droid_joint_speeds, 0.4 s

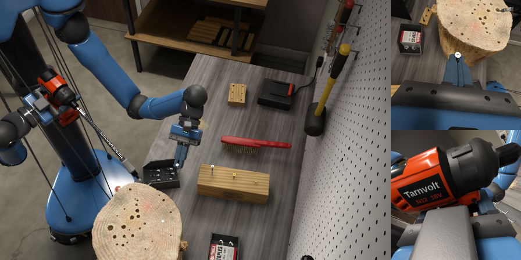R joints -25 24 130 90 -90 7, 307 139 451, -42 91 0, 76 35 -55, 65. L joints 36 31 103 54 -110 132, 588 377 263, 55 -53 -64, -68 -73 2, 4. Torso joints 738. Base. Camera 1134 203 1214, -55 24 -80, 42 91 -2

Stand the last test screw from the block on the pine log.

[0.00, -0.02, -0.08, 0.00, 0.00, -0.09, 0.33, -0.45, 0.12, -0.13, -0.08, 0.08, 0.03, 1.00, 0.000, 0.000, 0.000, 0.000]
